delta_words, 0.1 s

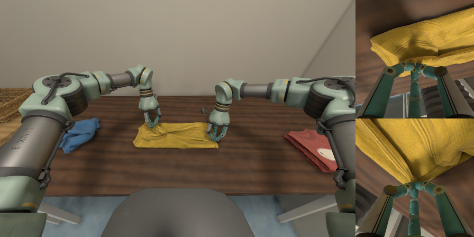R 180 455 385, -9 96 -27, 96 15 23, 0, tips 0 -7 145, 8 5 146, -5 1 146. L -130 420 446, 8 96 -28, 96 0 28, 2, tips 0 9 146, 9 -5 146, -6 -4 147. Base. Head 0 40. Camera 1291, 0 65 76, 100 0 0

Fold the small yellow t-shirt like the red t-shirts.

R down 6 away 5 tipaway 0 open 43t500529478i465478465m535481463 L down 24 away 15 tipaway 0 open 40t500470478i464521465m537521461
